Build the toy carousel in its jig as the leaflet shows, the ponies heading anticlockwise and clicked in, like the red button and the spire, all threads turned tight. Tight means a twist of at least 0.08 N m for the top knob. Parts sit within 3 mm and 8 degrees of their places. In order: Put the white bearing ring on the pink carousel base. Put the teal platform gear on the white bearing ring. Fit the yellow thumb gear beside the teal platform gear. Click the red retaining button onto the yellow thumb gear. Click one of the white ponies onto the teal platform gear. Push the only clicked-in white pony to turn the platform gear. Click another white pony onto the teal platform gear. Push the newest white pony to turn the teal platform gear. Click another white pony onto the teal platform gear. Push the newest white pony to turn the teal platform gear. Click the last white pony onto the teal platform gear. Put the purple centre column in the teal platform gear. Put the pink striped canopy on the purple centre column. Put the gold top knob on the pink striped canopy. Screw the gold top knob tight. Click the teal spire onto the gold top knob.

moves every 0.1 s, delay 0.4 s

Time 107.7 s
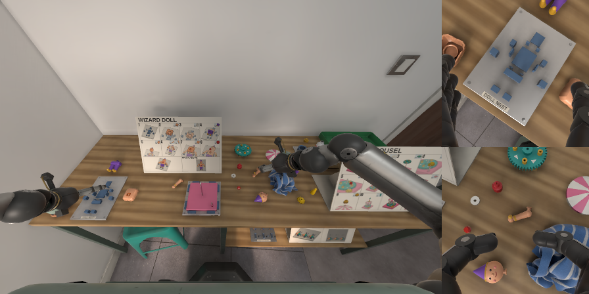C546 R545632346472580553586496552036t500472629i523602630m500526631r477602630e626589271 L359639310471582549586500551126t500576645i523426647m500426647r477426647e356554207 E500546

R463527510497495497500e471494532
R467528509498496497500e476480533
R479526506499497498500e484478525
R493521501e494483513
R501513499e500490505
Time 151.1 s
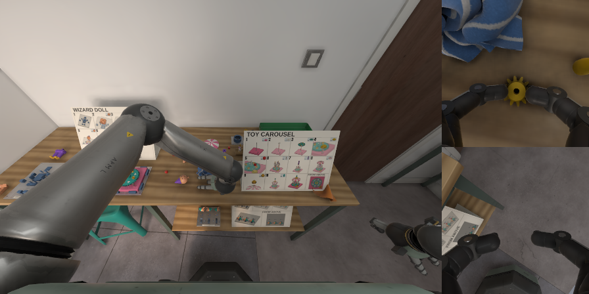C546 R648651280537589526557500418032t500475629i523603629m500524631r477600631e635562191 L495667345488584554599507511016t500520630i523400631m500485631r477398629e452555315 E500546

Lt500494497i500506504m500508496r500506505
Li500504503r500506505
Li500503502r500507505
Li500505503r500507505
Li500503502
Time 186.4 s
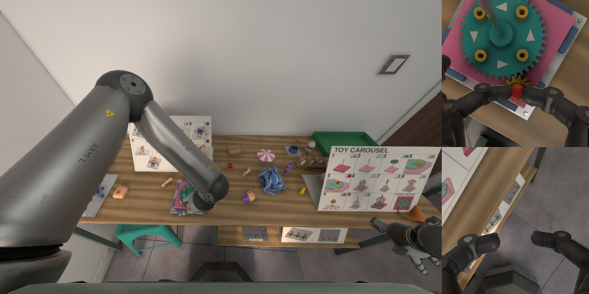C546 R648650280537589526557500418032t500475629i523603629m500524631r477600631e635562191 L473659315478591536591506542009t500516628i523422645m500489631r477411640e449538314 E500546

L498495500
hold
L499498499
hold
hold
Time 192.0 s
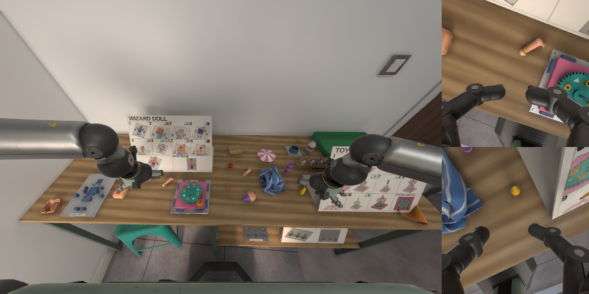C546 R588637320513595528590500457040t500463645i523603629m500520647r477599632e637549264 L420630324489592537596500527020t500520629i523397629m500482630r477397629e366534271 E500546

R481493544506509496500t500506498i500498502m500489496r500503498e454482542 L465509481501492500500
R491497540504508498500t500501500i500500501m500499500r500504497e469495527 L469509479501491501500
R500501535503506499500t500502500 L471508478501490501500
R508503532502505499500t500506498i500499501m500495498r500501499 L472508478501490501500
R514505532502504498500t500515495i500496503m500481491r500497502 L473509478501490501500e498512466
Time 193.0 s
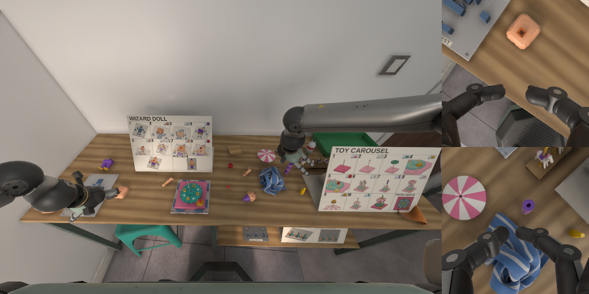C546 R579633359533587536575498434000t500487642i523598633m500504642r477597634e608535298 L382641304478591534584500555020t500520629i523397629m500482630r477397629e353559223 E500546

R538509504500503497500i500502498r500506495 L472509478501490501500
R531507502500502497500i500504497 L471510478501490501500e510509472
R523504500500502498500i500502498r500507494 L471510478501490501500
R512501499r500503497 L471509477501491501500
Rr500501499 L472509478501491501500
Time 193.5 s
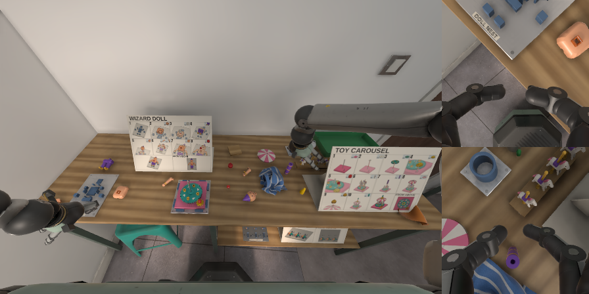C546 R599639367541585533570494429018t500481645i523600631m500517647r477597634e612540296 L366646292470590531572499569020t500520629i523397629m500482630r477397629e357563204 E500546

Ri500503497 L479507483501492501500e508504487
L485505488500494501500e504504492
R500500499 L493502494
hold
Ri500503497
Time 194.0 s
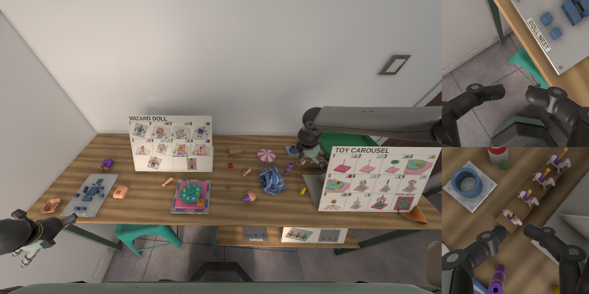C546 R606640367543584532568493427018t500481645i523600632m500517647r477603629e613541295 L351651281464589527559499581020t500520629i523397629m500482630r477397629e363566191 E500546

hold
hold
hold
L501499499
L502499499
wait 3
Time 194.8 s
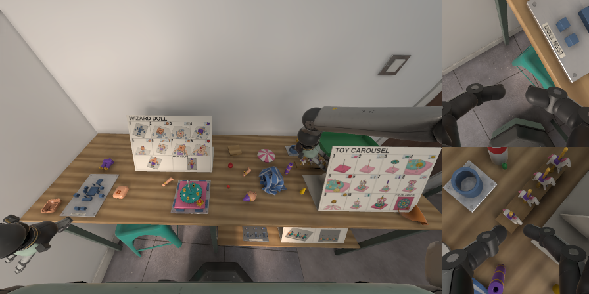C546 R605640367543584532568493427018t500481645i523600631m500517647r477603629e613541295 L349652279463589526557500582020t500520629i523397629m500482630r477397629e363566189 E500546

R505502504
R509504509
R510508510499500500500e499513503
R509512509e501518501
R506514505
R503513501
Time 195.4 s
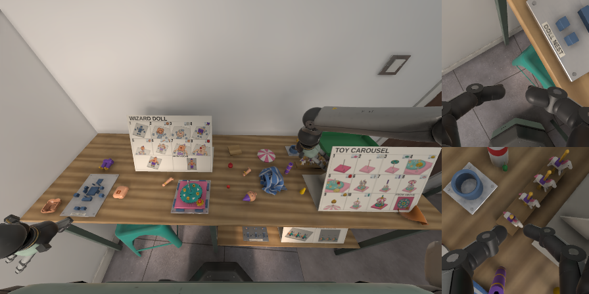C546 R607641369543584532568493427018t500481645i523600631m500517647r477603629e613541296 L349652279463589526557500582020t500520629i523397629m500482630r477397629e363566190 E500546

R501511499
R500509498
R500505499
hold
hold
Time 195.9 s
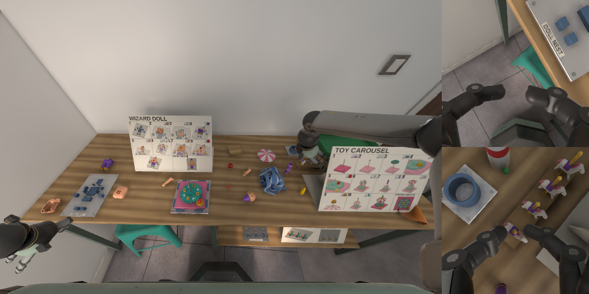C546 R610648372543585531568492427018t500481645i523600631m500517647r477603629e613548297 L349652279463589526557500582020t500520629i523397629m500482630r477397629e363566189 E500546

hold
Rt500504500i500502498m500496500
R500499499t500505500m500495500
Rt500505500m500495500
Rt500505500m500495500
Rt500505500m500495500
Rt500505500m500495500
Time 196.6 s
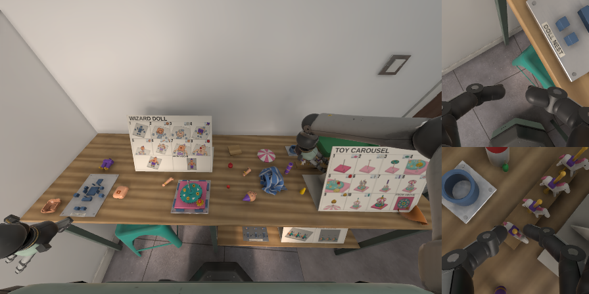C546 R610649372543585531568492427013t500484645i523600632m500514647r477603629e612549297 L349652279463589526557500582020t500520629i523397629m500482630r477397629e363566189 E500546

Rt500505500m500494500
Rt500501499m500498499
Rt500504498i500502498m500492496r500498502
Rt500508496i500499501m500486493r500495505
Rt500511495i500495504m500484492r500494505
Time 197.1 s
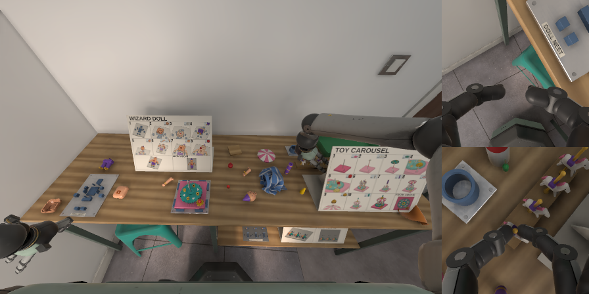C546 R610649372543585531568492427002t500489645i523600632m500509648r477603629e612549297 L349652279463589526557500582020t500520629i523397629m500482630r477397629e363566189 E500546

Ri500494505r500493505
Rt500509496i500493505m500487494r500494505
Rt500505498i500494504m500492497r500493505
Rt500504498i500497502m500494497r500493504
Ri500497502r500496503
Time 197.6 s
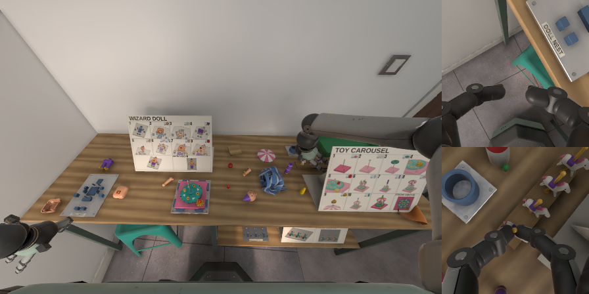C546 R610649372543585531568492427000t500490645i523595635m500506646r477597634e612549297 L349652279463589526557500582020t500520629i523397629m500482630r477397629e363566189 E500546

Rm500493497r500496503
R500497499r500496502
R500492499r500501499
R501487499r500502499
R501483499r500499500
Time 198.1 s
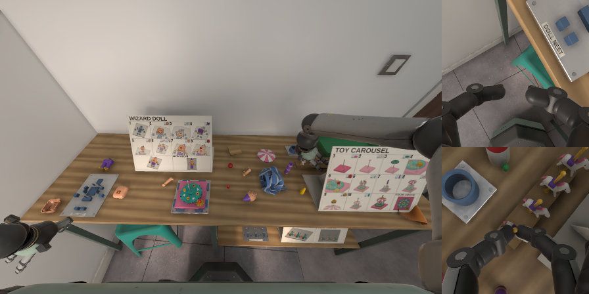C546 R610649372543585531568492427000t500490645i523589640m500507646r477590639e612549297 L349652279463589526557500582020t500520629i523397629m500482630r477397629e363566189 E500546

R501483499i500500499r500499501
R500485499r500501499
R501490499i500499500r500500499
Ri500497502r500501499
R500499499r500498501
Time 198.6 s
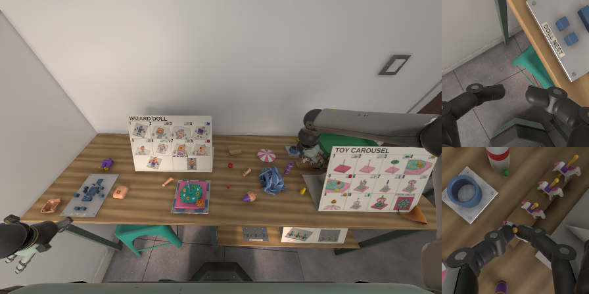C546 R610643372543585531568492428000t500490645i523588641m500507646r477587641e614546296 L349652279463589526557500582020t500520629i523397629m500482630r477397629e363566189 E500546

Rr500497502
hold
R500493500
R500483500
R500472501
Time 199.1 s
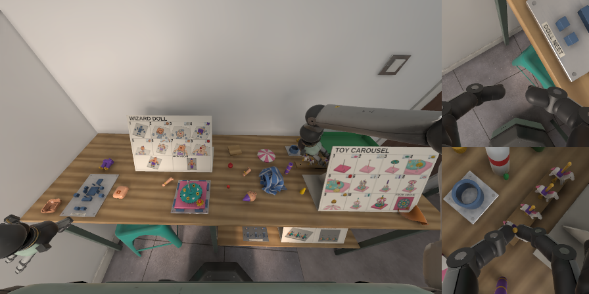C546 R609640372543585531568492427000t500490645i523585642m500507646r477587641e614545295 L349652279463589526557500582020t500520629i523397629m500482630r477397629e363566189 E500546

R499464502
R498459505500499500500
R496458508
R494458512500499500500
R491460516500498500500e483475506
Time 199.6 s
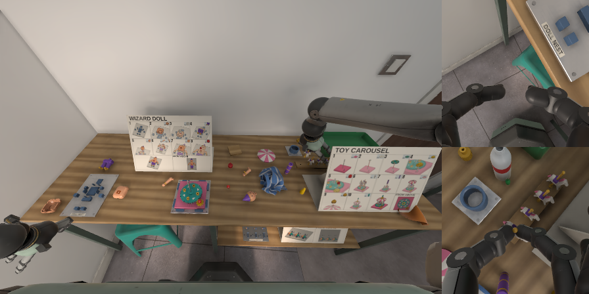C546 R609629373543585531568492428000t500490645i523584642m500507646r477585642e615540294 L349652279463589526557500582020t500520629i523397629m500482630r477397629e363566189 E500546

R489460521500497500500e477471508
R486461525500496500500
R482463529500495500500
R479467530500494500500
R473469528500493500500
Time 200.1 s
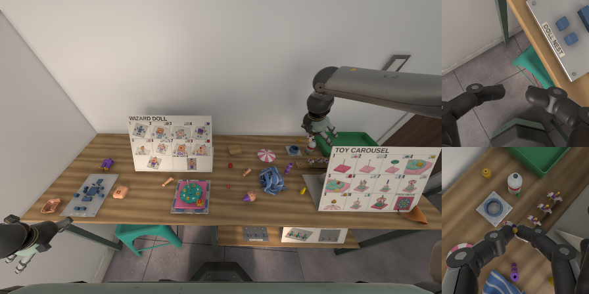C546 R605607381542585533571492430000t500490645i523584642m500507646r477585642e608527295 L349652279463589526557500582020t500520629i523397629m500482630r477397629e363566189 E500546

R465472522500491500500
R459478512500489500500
R455484501501488500500
R452490492501487500500e487483498
R453495486500487500500e490482495
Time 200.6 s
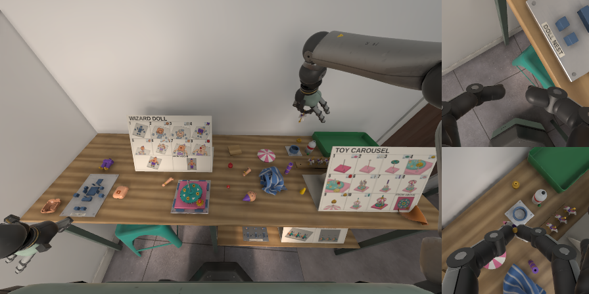C546 R590589396537585537579492440000t500490645i523584642m500507646r477585642e592521302 L349652279463589526557500582020t500520629i523397629m500482630r477397629e363566189 E500546

R452498482500487500500e492487496
R452499481500488501500e490486496
R453499482500488501500e488486497
R453500481500488500500
R453500480499487500500
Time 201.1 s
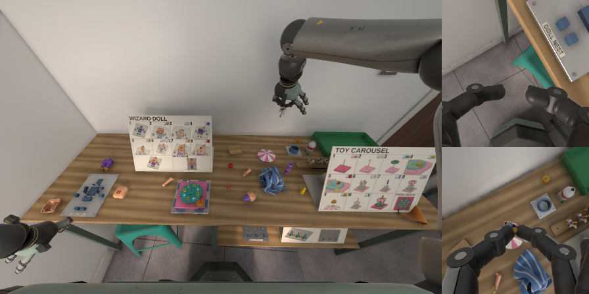C546 R564585392528584546591491460000t500490645i523584642m500507646r477585642e586513301 L349652279463589526557500582020t500520629i523397629m500482630r477397629e364566189 E500546

R453499481499487501500
R453499481500488501500
R454499481500488500500
R453498482500488500500
R453499482500488500500
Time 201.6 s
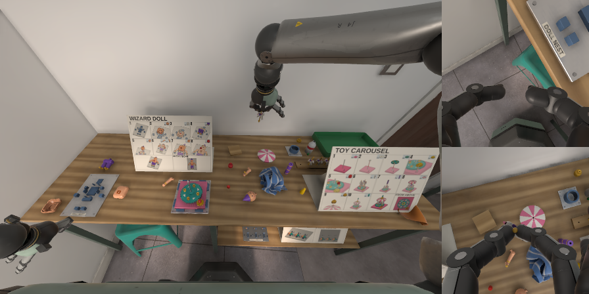C546 R537585382516585550598491483000t500490645i523584642m500507646r477585642e580508300 L349652279463589526557500582020t500520629i523397629m500482630r477397629e364566189 E500546

R454499481500487500500e478496501
R454499481499487501500e478496500
R454499480499488501500
R455501478500488500500
R457504474500489500500
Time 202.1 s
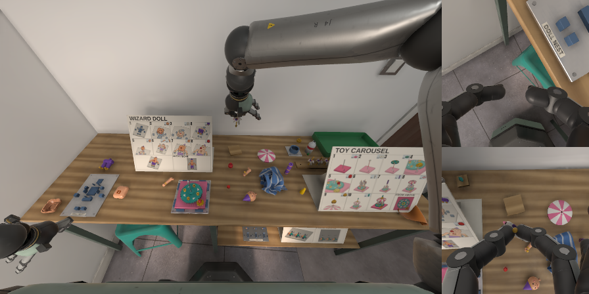C546 R510585372505585553599490506000t500490645i523584642m500507646r477585642e570506301 L349652279463589526557500582020t500520629i523397629m500482630r477397629e364566189 E500546

R460506470500490501500
R465508466500490501500
R470511462500491500500
R474514458500493500500
R477516456500494501500
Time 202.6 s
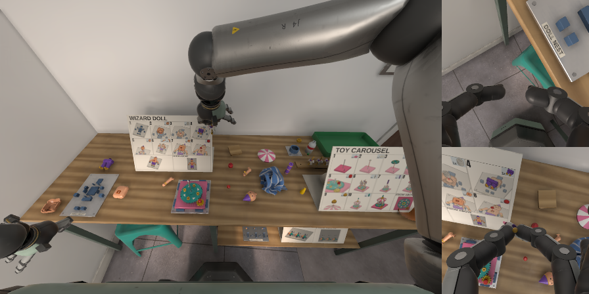C546 R485586359493585552596491528000t500490645i523584642m500507646r477585642e558505301 L349652279463589526557500582020t500520629i523397629m500482630r477397629e364566190 E500546

R481517456500495500500
R483519456500496500500e476501497
R485523459499496500500
R487527465499496500500
R490530472500497500500
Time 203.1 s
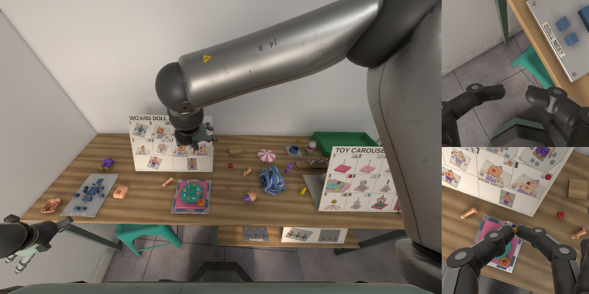C546 R470595337486585551591490540000t500490644i523584642m500507646r477585642e548506301 L350652279463589526557500582020t500520629i523397629m500482630r477397629e364566190 E500546

R493533479
R496535486500499500500e480524508
R498534491e486527510
R500531495e488523507
R501525497
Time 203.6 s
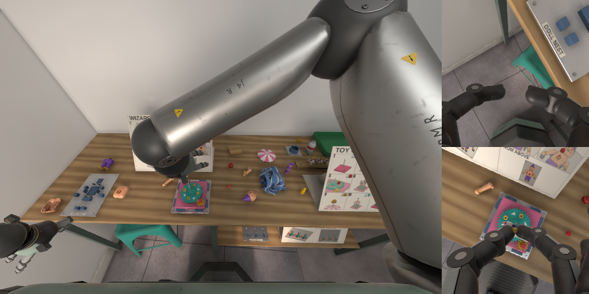C546 R463611320484585550589490545000t500490644i523584642m500507646r477585642e535511302 L350652279463589526557500582020t500520629i523397629m500482630r477397629e364566190 E500546

R501515498 L501498499
R501506498
hold
hold
hold
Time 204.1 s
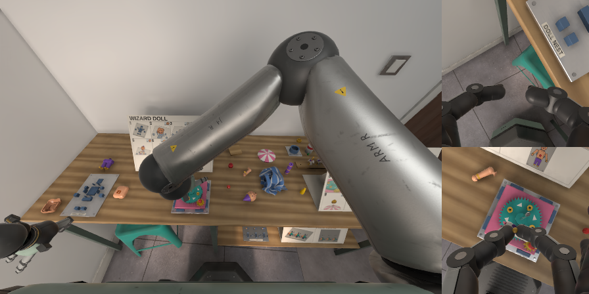C546 R462626318484585550588490546000t500490644i523584642m500507646r477585642e529522305 L350652279463589526557500582020t500520629i523397629m500482630r477397629e364566190 E500546

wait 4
R502506500
R503513500500499501500
R502519499
R502522499e496522506
R501519499e497523506
R501513499e499519505
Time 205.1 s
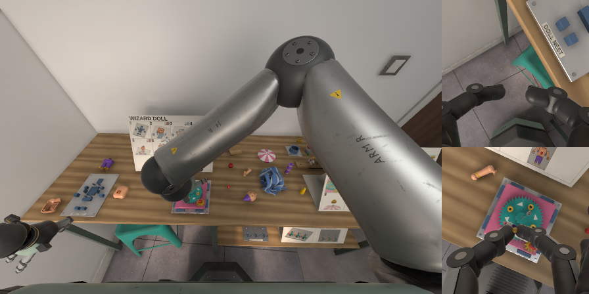C546 R463628318483585550588490546000t500490644i523584642m500507646r477585642e529524306 L350652279463589526557500582020t500520629i523397629m500482630r477397629e364566190 E500546

R501506499501500500500e499512503
hold
hold
R501502498500502500500
R500505497500504499500
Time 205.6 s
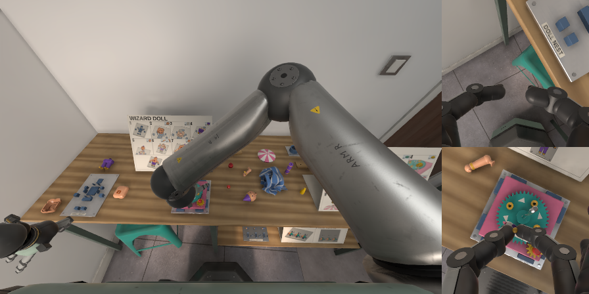C546 R463638318483585549588491547000t500490644i523584642m500507646r477585642e528533309 L350652279463589526557500582020t500520629i523397629m500482630r477397629e364566190 E500546

R500507497
R500507499500501500500
hold
R502500499
hold
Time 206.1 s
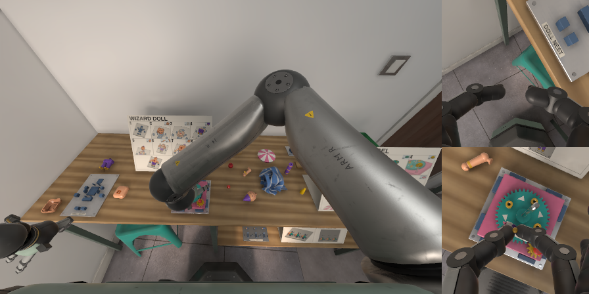C546 R463640318485585550589490544000t500490644i523584642m500507646r477585642e526535308 L350652279463589526557500582020t500520629i523397629m500482630r477397629e364566190 E500546

hold
Rt500503499m500494498
Rt500501499m500498499
Rt500499500m500501500
hold
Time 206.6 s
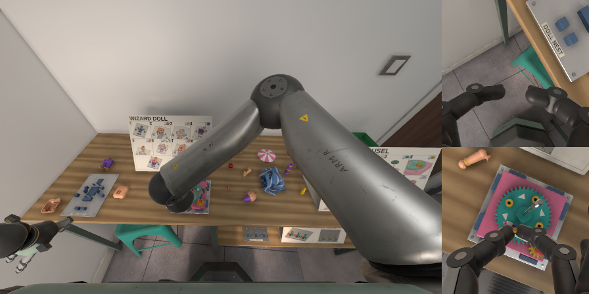C546 R463641318485585550590490543000t500490645i523584642m500507647r477585642e526536308 L350652279463589526557500582020t500520629i523397629m500482630r477397629e364566190 E500546

Rt500499500m500501500
Rt500499500
Rt500497500m500503500
Rt500494500i500506496m500506500r500506496
Rt500495500i500512492r500511492
Ri500513491r500513491
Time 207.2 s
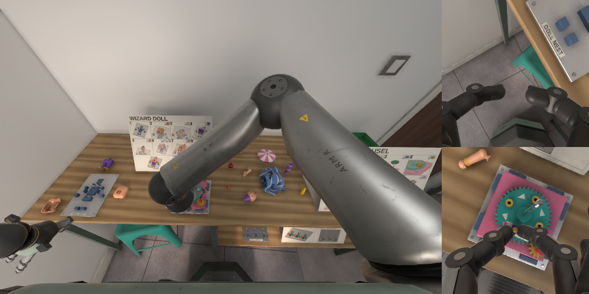C546 R463641318485585550590490543003t500489645i523584642m500509647r477585642e526536308 L350652279463589526557500582020t500520629i523397629m500482630r477397629e364566190 E500546

Ri500511492r500511492
Ri500508494r500507494
Rr500504496
R501495499r500503498
R501490499i500501499
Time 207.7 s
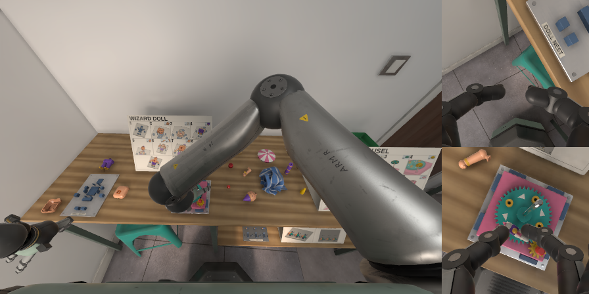C546 R463641318485585550590490543014t500483645i523596635m500515647r477596634e526536308 L350652279463589526557500582020t500520629i523397629m500482630r477397629e364566190 E500546

R501488499
R501490499
R501494499
Ri500502498
hold
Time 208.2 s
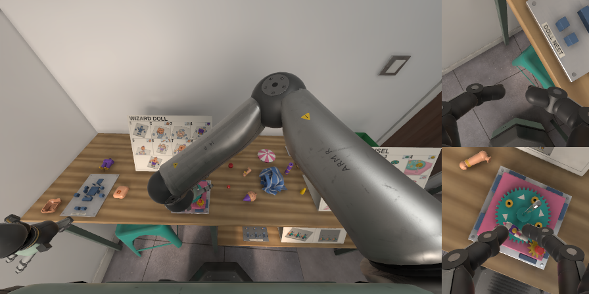C546 R463639318485585550590490543015t500483645i523602630m500515647r477603629e526534308 L350652279463589526557500582020t500520629i523397629m500482630r477397629e364566190 E500546

hold
Rt500503500i500502498m500496500
Rt500505500m500494500
hold
Rt500505500i500502498m500494499
Rt500505500m500494499
Rt500505500m500495500
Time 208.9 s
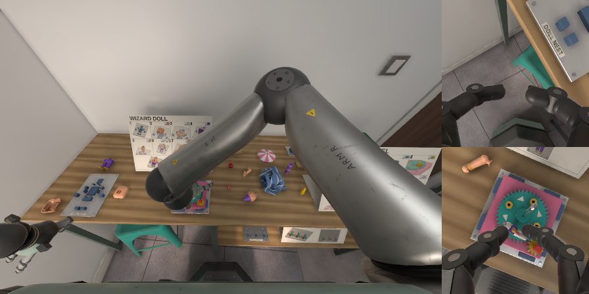C546 R463637318485585550590490543012t500484645i523601631m500514647r477602629e527533308 L350652279463589526557500582020t500520629i523397629m500482630r477397629e364566190 E500546

R501501499t500505500
R501503499500500502500t500503499i500502498m500496498
R501504498500500503500t500512495i500500499m500482491r500498502
R502505497t500507497i500493506m500489495r500494505
R501505497t500503499m500494498r500494505
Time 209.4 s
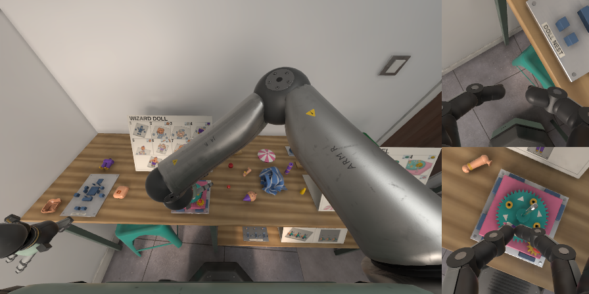C546 R463637318485585550590490543000t500490645i523600631m500506647r477602629e527533308 L350652279463589526557500582020t500520629i523397629m500482630r477397629e364566190 E500546

R500506496t500505498i500498501m500491497r500495504
R500507497i500502498m500493497r500497502
R501508498
R501509499i500500499
Rt500505498i500499500m500492497
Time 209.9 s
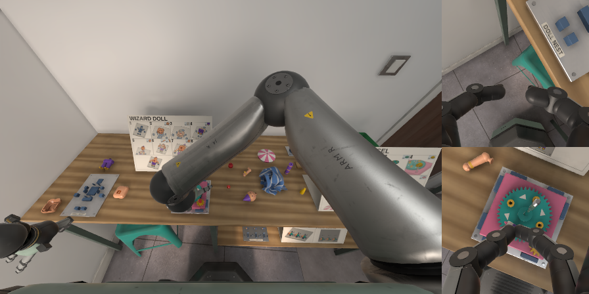C546 R462640317483585550590493543000t500492645i523594637m500504646r477597634e527535309 L350652279463589526557500582020t500520629i523397629m500482630r477397629e364566190 E500546

Rt500506497i500499501m500490495
R502498499t500508497i500500501m500489495r500499501
Rt500509496i500499501m500487494
Ri500498502m500486493r500498501
R501495500t500507496i500499500m500489494r500500499
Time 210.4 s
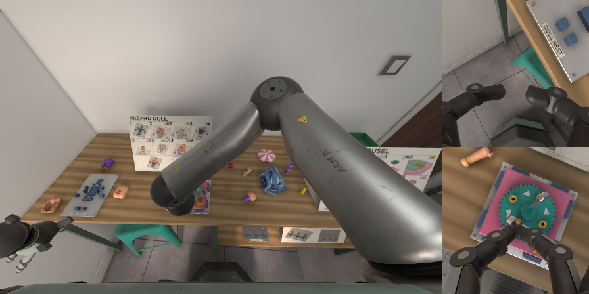C546 R462643316483585550590492543000t500492645i523594635m500504646r477595635e526537308 L350652279463589526557500582020t500520629i523397629m500482630r477397629e364566190 E500546

R501488501t500499499i500504496m500500498r500505496
R502486502500500499500t500490500i500507494m500511500r500508494
R502488502500500498500t500489500i500511491m500513500
R501493502500501498500m500511501r500505496
Ri500504496
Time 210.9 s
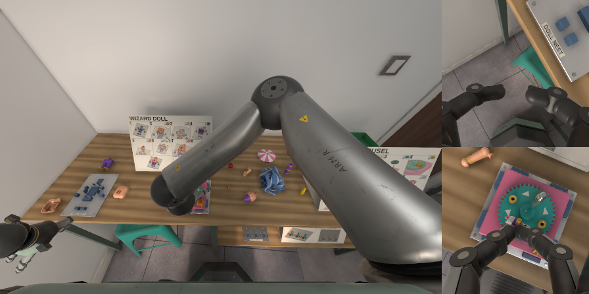C546 R463641316483585550590492543000t500492645i523594637m500505646r477593636e527535308 L350652279463589526557500582020t500520629i523397629m500482630r477397629e364566190 E500546

R501499499t500498500i500501499
Ri500501499
Ri500504497
R500503499i500503497
R500508499500499501500i500501499
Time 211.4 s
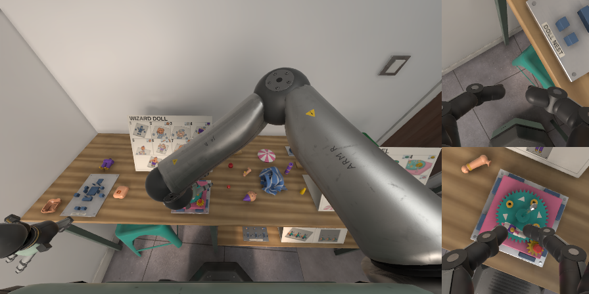C546 R463637318486585550590490542018t500481645i523601631m500517646r477602630e527533308 L350652279463589526557500582020t500520629i523397629m500482630r477397629e364566190 E500546

R500510499500499502500
R501508500500500502500
R501505499
R500501498500500501500
hold
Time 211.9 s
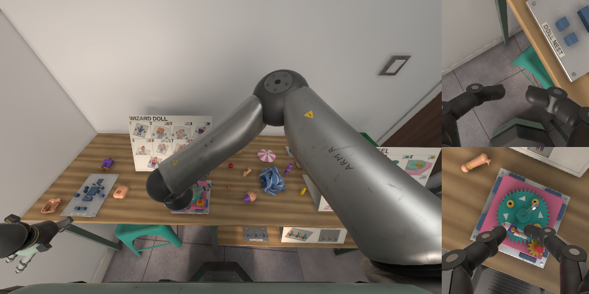C546 R463640318484585550590491543019t500481645i523603629m500517646r477602629e527535309 L350652279463589526557500582020t500520629i523397629m500482630r477397629e364566190 E500546

R501499499
hold
Rt500504500m500496500
Rt500505500m500495500
hold
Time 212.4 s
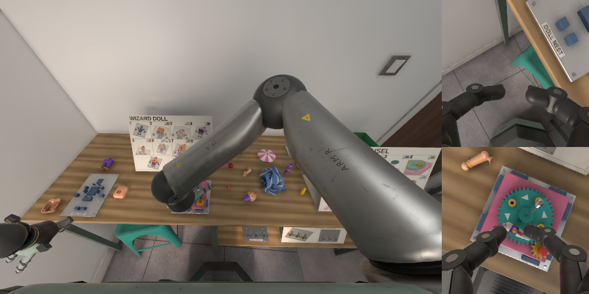C546 R462641318483585550590493543019t500481645i523602629m500517646r477602629e527537309 L350652279463589526557500582020t500520629i523397629m500482630r477397629e364566190 E500546

Rt500505500m500495500
Rt500505500m500495500
Rm500495500
Rt500505500m500495500
Rt500505500m500495500
Rt500502499m500496498
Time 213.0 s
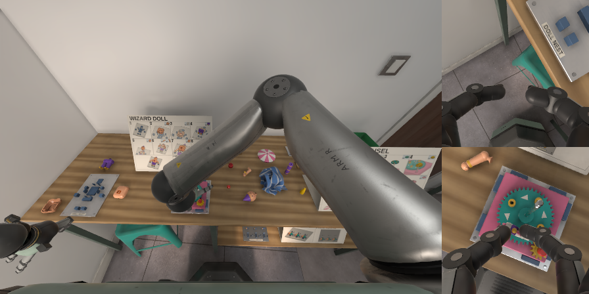C546 R462641318483585550590493543006t500487645i523602629m500511647r477602629e527537309 L350652279463589526557500582020t500520629i523397629m500482630r477397629e364566190 E500546

Rt500505497i500497503m500489494r500496503
Rt500509495i500494505m500484491r500494505
Rt500511495i500494505m500484492r500494505
Rt500511495i500494505m500484492r500494505
R501499499500502500500t500508497i500494505m500488495r500494505
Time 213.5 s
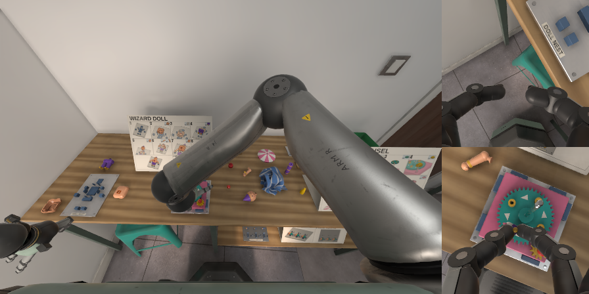C546 R462641318483585550590493543000t500490645i523602630m500507646r477601630e527537309 L350652279463589526557500582020t500520629i523397629m500482630r477397629e364566190 E500546

R501499499500504500500t500505498i500493505m500493497r500493505
R500499499500507500500r500493504
R500499499501509500500r500496502
R500499499501508500500t500505498i500497502r500496502
R500499498500505500500i500497502r500494503
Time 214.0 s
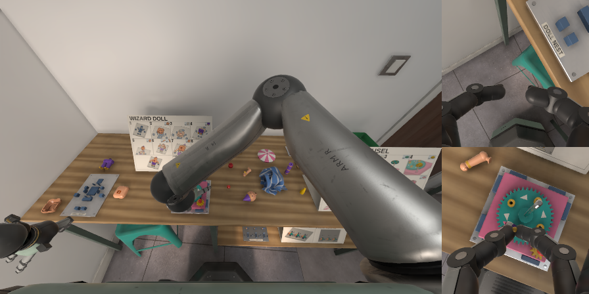C546 R462641318484585550591493540000t500490644i523593638m500507646r477592638e526537309 L350652279463589526557500582020t500520629i523397629m500482630r477397629e364566190 E500546

R501499499500503500500
Rr500495503
hold
hold
Rt500503499m500495498r500499500
